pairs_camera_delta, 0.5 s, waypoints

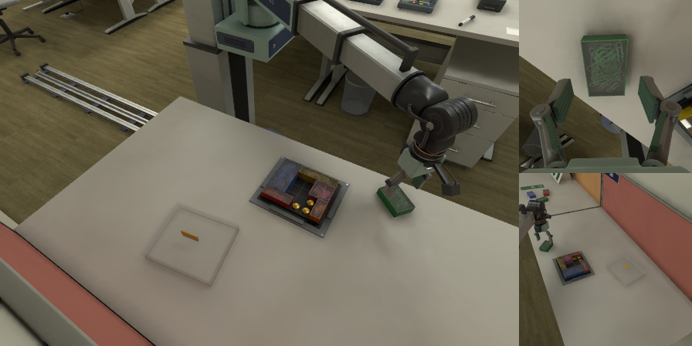R 363 39 708, 2 62 78, -95 25 -18, 74. Camera 648, -2 -63 -78

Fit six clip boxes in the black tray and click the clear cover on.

position x=+1 y=+17 z=+19 rotation rx=-0.7 ry=+0.1 rz=+0.0
